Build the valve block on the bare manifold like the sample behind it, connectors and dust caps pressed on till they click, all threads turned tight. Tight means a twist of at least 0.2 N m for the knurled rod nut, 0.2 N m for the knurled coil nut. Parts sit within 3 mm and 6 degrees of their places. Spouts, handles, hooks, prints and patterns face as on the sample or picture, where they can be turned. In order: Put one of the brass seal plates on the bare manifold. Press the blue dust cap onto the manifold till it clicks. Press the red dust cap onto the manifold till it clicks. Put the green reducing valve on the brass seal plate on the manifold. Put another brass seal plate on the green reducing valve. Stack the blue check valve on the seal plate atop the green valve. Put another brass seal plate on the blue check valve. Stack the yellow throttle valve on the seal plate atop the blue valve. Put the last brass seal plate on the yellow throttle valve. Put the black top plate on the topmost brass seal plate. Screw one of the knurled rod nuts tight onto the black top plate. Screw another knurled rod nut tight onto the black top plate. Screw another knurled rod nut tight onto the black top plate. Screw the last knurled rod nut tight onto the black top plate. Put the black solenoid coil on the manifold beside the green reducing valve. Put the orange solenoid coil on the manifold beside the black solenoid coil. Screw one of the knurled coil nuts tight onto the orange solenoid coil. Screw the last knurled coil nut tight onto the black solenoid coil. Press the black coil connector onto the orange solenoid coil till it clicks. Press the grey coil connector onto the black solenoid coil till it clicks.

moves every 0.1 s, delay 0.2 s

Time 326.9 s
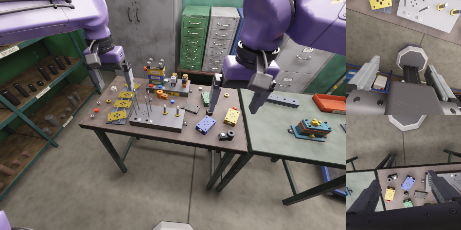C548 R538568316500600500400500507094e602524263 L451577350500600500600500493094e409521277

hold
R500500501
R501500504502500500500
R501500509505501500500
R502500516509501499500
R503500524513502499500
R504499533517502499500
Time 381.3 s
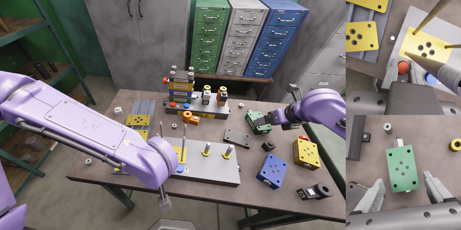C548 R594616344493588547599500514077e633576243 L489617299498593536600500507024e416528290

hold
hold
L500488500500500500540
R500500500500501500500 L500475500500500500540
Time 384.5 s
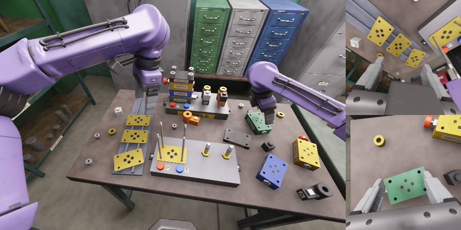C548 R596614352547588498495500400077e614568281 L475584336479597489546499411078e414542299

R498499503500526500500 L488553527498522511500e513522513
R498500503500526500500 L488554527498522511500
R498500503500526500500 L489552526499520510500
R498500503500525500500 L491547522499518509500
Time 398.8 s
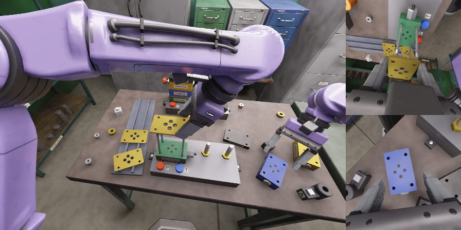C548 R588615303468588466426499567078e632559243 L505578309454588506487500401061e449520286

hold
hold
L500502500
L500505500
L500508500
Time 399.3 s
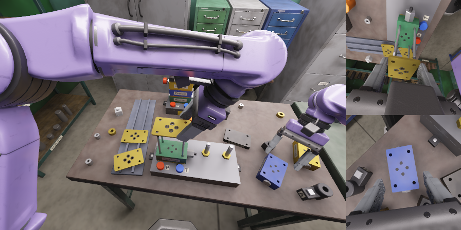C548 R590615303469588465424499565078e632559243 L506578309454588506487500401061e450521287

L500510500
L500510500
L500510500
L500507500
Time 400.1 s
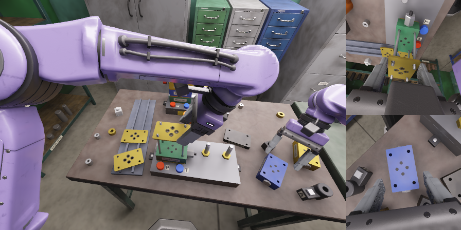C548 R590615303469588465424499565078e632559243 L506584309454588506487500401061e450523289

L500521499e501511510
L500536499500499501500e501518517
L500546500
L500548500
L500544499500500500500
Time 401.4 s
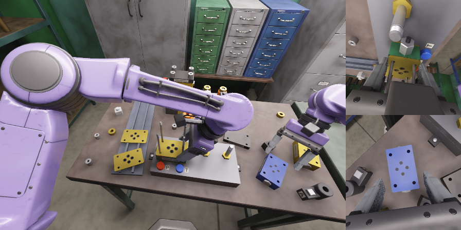C548 R590615303469588465424499565078e632559243 L506607308453588506487500401061e452535299

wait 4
R500505500
R500511501
R500518501
R500522500
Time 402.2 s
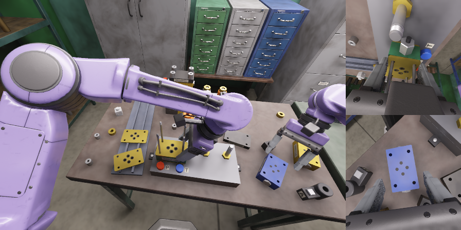C548 R590615303469588465424499565078e632559243 L506607309453588506488500401061e451535299

R500521500e501508503
R500517500
R500511500
hold
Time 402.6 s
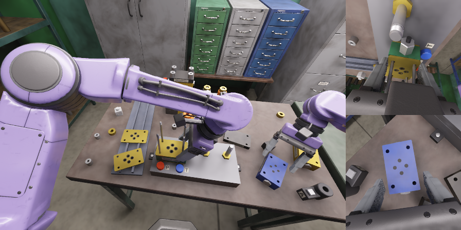C548 R590622304469588465424499565078e632561244 L506607309453588506488500401061e451535299

L499499500
R500500500500500500460 L499499500500500500510
R500500500500500500460 L499499500500500500507
R500500500500500500460
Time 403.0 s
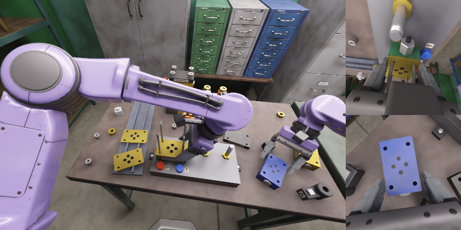C548 R590625304469588465424499565078e632562244 L506607309453588506488500401061e451535299

R500499500500500500490
R500498500500500500490 L501499500
R499489500500500500490 L507493499
R496477500500501500500 L514483498
R486460500500504500500 L520470496
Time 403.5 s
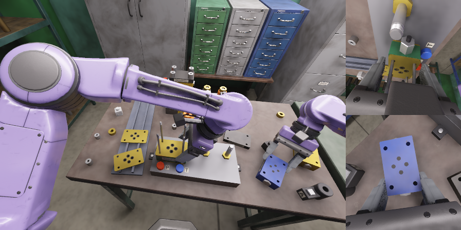C548 R590625304469588465424499565062e632562244 L506607309453588506488500401071e451535299

R475446500499508500500 L522457495
R464440501499512500500 L514445496e511476477
R457439502499514501500e492475503 L504436498500499498500e500473475
R452442502499516501500 L491433499500497497500e485471476
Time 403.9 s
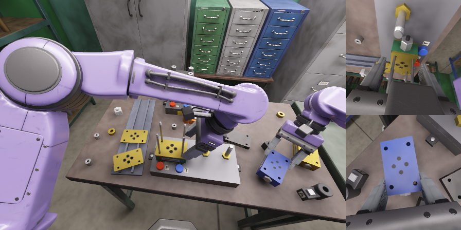C548 R586615304468589467427500568062e631559243 L511599308453588506488500401068e456531294

R449444502499517501500 L479435499499495494509e473471476
R446446503500518501500e489476508 L465445498499492491500e454475481
R444448503500518501500e488478510 L452459498499489488500e437482487
R441451503500519501500 L442481498500487486500e422494495
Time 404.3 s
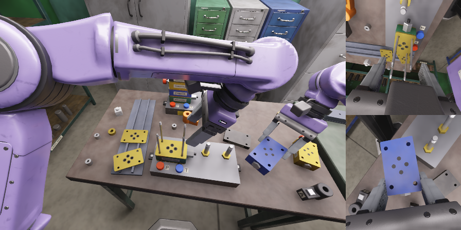C548 R572597305463589472440500580062e628550244 L511578308456590505490500400077e453522287

R439454503499520501500 L438502499500485485500e414507500
R437458504500521502500 L439523499500485485500e413521503
R435461504500521502500 L442537499501486486500e417531502
R433467505500522502500 L448548499501488487500e424538501
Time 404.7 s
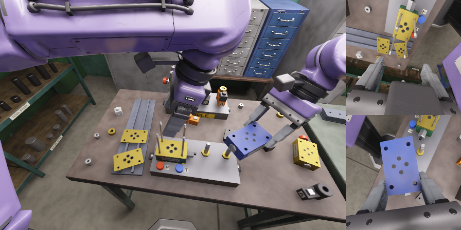C548 R554581306459589481458500591062e624541247 L494569307469595500503501400077e430518284

R431473505500523502500 L454553499501489488500e432543499
R430483505500524502500 L459558499502490490500e440546497
R431493505500523501500 L463561499502491491500
R439505504500521501500 L467563499502492492500
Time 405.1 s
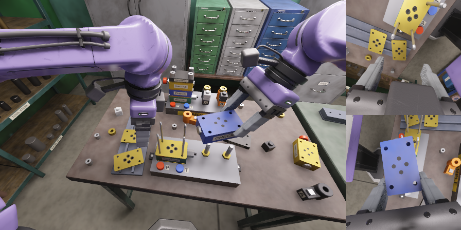C548 R533570307455589492481500598062e615529250 L477583307485599497518500402077e405529284

R449513504500517502500 L471562499502493493500
R464515503501513502500 L476558499502494494500
R477513502501508502500 L482551499501495495500e474538491
R488507502501505502500 L488539499
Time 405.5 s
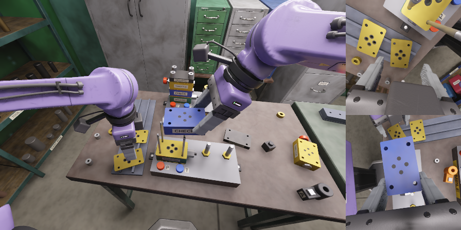C548 R512571308455589503506500600062e602518253 L466603307495600498527500404077e389544282

R495503501 L492528499501498498500
R499500500500501501500 L495516499501499499500
hold
hold
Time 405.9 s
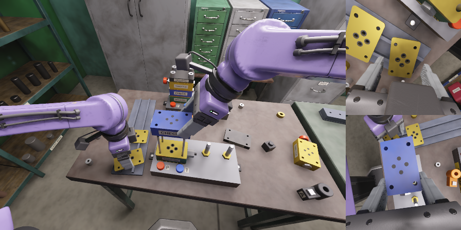C548 R506575309454589507513500599062e597516253 L460617307499600499532499405077e382554279

R500497500
R500497500500500502500
hold
R500498500
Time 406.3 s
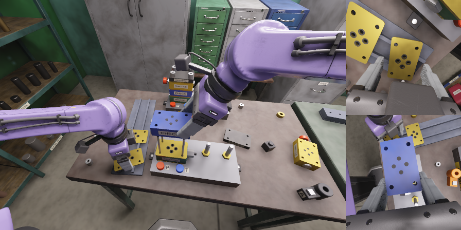C548 R506575309454589506513500599062e597515254 L460619307500600500532500405077e381556279

hold
hold
R500498499501500501500
hold
hold
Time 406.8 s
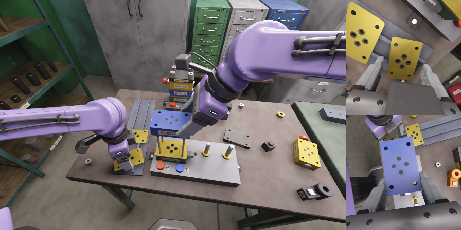C548 R506575309454588506513500599062e597516254 L460619307500600500532500405077e381556279

hold
hold
R500500500500500502500
R500503499500500503500
R501507499
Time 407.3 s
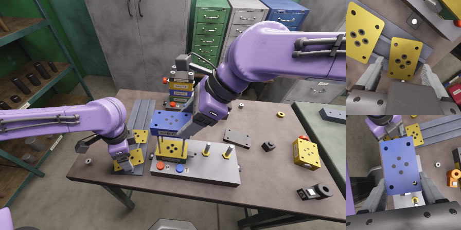C548 R506575309454588507513499599062e597516253 L460619307500600500532500405077e381556279

R501509499
R501509499
R500508499
R500505499
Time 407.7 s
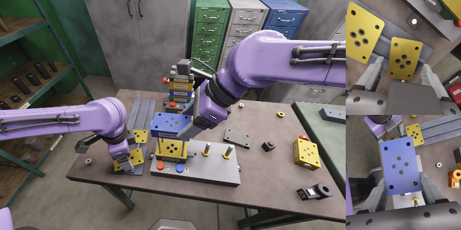C548 R506578309452587507513500599062e598516254 L460619307500600500532500405077e381556279

hold
hold
hold
hold
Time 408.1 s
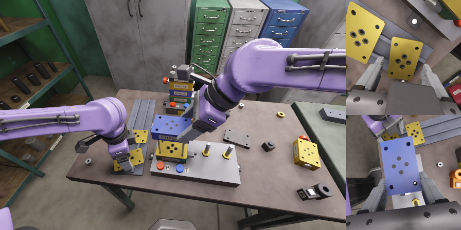C548 R506580308452588507513500599062e598517254 L460619307500600500532500405077e381556279

R500507500
R500518500
R500533500
R501542500
R501544499e495506516
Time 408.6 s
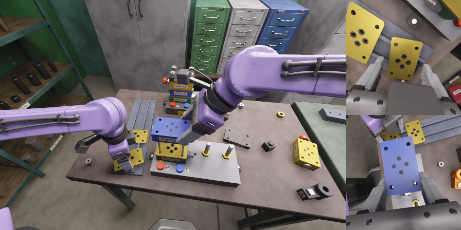C548 R506584309452588507513500599062e598517255 L460619307500600500532500405077e381556279

R501540499e496506515
R500531499e496505514
R500522499e497504510
R500511499e499503506
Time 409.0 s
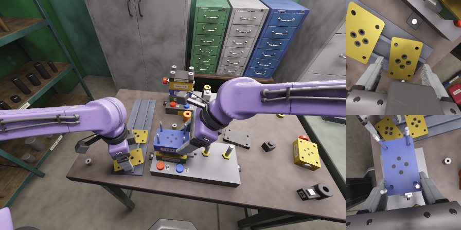C548 R506598309452588507513500599062e596518260 L460619307500600500532500405077e381556279

Re501503502
hold
hold
hold
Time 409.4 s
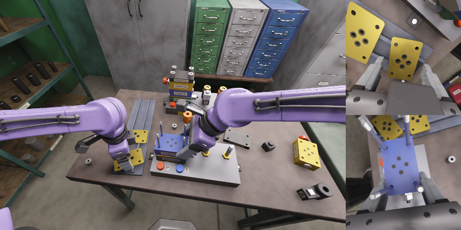C548 R506603309452588507513500599062e595518262 L460619307500600500532500405077e381556279

L501505499
L501510499
L501514499
L500513500
L500509500
